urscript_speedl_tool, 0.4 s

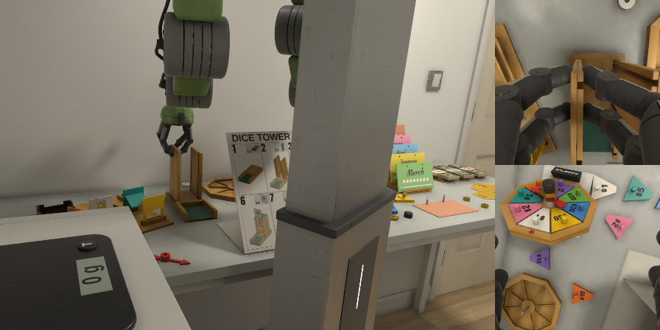R 294 146 1322, 13 94 31, 65 16 -75, 126, tips 18 -74 147, 18 74 147, -18 74 147, -18 -74 147. L -205 293 1202, -12 97 22, 91 2 42, 3, tips 19 9 146, 18 -10 146, -18 -9 146, -18 10 145. Base. Camera 460, 2 26 96, 100 -6 0

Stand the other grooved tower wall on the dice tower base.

speedl(in_tool([0.000, 0.000, 0.000, 0.00, 0.00, 0.00]), a=5) # right
rq_move(0) # right
set_thumb([0.000, 0.000, 0.000]) # right
set_index([0.000, 0.000, 0.000]) # right
set_middle([0.000, 0.000, 0.000]) # right
set_ring([0.000, 0.000, 0.000]) # right
speedl(in_tool([-0.004, 0.002, 0.021, 0.00, 0.00, 0.00]), a=5) # left
rq_move(255) # left
set_thumb([0.000, 0.000, 0.000]) # left
set_index([0.000, 0.000, 0.000]) # left
set_middle([0.000, 0.000, 0.000]) # left
set_ring([0.000, 0.000, 0.000]) # left
set_base([0.000, 0.000, 0.000])
